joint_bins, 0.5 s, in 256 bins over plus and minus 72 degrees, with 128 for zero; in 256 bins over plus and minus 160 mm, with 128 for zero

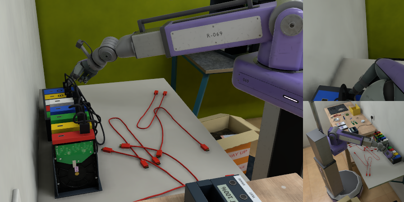R joints 53 75 83 159 28 -88, 481 -573 105, 67 -17 -72, -38 -91 -14, 0, tips 16 41 121, 16 58 121, 7 32 70, -8 28 65, -17 31 56. Torso joints 705. Base. Camera 912 567 604, -52 -74 -43, -82 57 2

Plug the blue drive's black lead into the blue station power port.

129 127 129 130 126 125 0 128 128 128 128 128 128 128 128 128 128 128 128 128 128 128 128 128 128 128
